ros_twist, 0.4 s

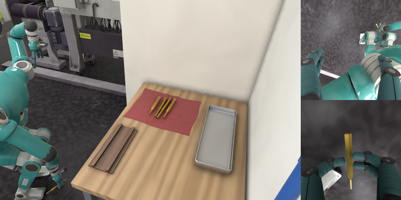R 233 -98 94, -1 -3 -100, 65 -76 2, 14, tips 0 -20 129, 12 11 130, -12 12 130. L 197 328 885, -11 -1 -99, 0 -100 1, 126, tips 0 75 145, 12 -74 147, -12 -74 147. Base. Camera 746 -1112 1583, 12 79 -60, 99 -14 1

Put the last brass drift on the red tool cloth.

right_twist: {linear: {x: 0.000, y: 0.000, z: 0.000}, angular: {x: 0.00, y: 0.00, z: 0.00}}
right_gripper: {position: 0.011}
right_thumb: {thumb_x: 0.000, thumb_y: 0.004, thumb_z: 0.000}
right_index: {index_x: 0.000, index_y: 0.001, index_z: 0.000}
right_middle: {middle_x: 0.000, middle_y: -0.007, middle_z: 0.000}
left_twist: {linear: {x: 0.000, y: 0.000, z: 0.000}, angular: {x: 0.00, y: 0.00, z: 0.00}}
left_gripper: {position: 0.126}
left_thumb: {thumb_x: 0.000, thumb_y: 0.000, thumb_z: 0.000}
left_index: {index_x: 0.000, index_y: 0.000, index_z: 0.000}
left_middle: {middle_x: 0.000, middle_y: 0.000, middle_z: 0.000}
cmd_vel: {linear: {x: 0.000, y: 0.000}, angular: {z: 0.000}}
